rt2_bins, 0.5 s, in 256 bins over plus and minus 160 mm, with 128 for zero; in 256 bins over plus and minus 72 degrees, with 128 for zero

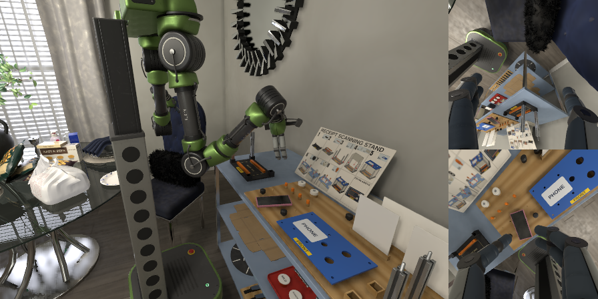R 394 -377 283, 27 -1 -96, -67 -72 -18, 37, tips 0 -28 145, 12 26 147, -12 27 147. L 242 562 253, 16 -29 -94, 88 48 0, 126, tips 0 75 145, 12 -74 147, -12 -74 147. Base. Camera -157 -971 582, 43 84 -34, 89 -46 -2

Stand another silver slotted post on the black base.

0 112 34 125 126 129 108 180 128 128 128 128 128 128 128 128 128 128 128 128 128 128 128 0 128 128 128 128 128 128 128 128 128 128 128 128
